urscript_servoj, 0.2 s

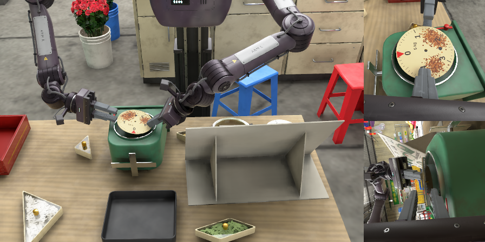R joints 67 77 -118 92 17 59 -32, 432 -250 148, 22 96 -18, -4 -18 -98, 23. L joints 69 22 -90 83 -43 18 -134, 460 -122 138, -17 -75 -64, -98 21 0, 0. Torso joints 791. Base. Camera 1430 38 921, -78 -5 -62, -4 100 -3
servoj([1.1747, 1.3370, -2.0608, 1.5973, 0.3022, 1.0301, -0.5556]) # right
rq_move(201) # right
servoj([1.2096, 0.3889, -1.5786, 1.4432, -0.7570, 0.3094, -2.3335]) # left
rq_move(255) # left
set_torso([0.791])
set_base([0.000, 0.000, 0.0000])

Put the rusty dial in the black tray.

servoj([1.1723, 1.3195, -2.0561, 1.6157, 0.2955, 0.9946, -0.5610]) # right
